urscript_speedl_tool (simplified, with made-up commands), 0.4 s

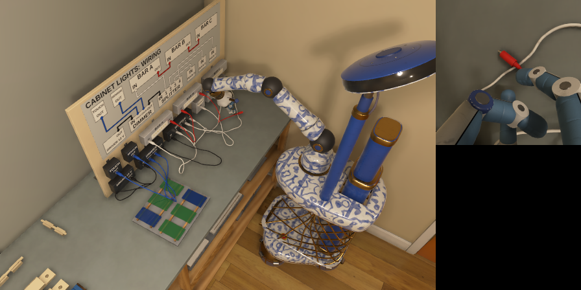R 83 1293 1393, 52 82 25, -74 57 -36, 26, tips 0 29 103, 15 9 147, -15 8 146. Base. Camera 1360, 0 76 65, 100 0 0

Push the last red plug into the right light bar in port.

speedl(in_tool([0.000, 0.010, 0.016, 0.00, 0.01, 0.01]), a=5)
rq_move(207)
set_thumb([0.000, 0.000, 0.000])
set_index([0.000, 0.000, 0.000])
set_middle([0.000, 0.000, 0.000])
set_base([0.000, 0.000, 0.000])
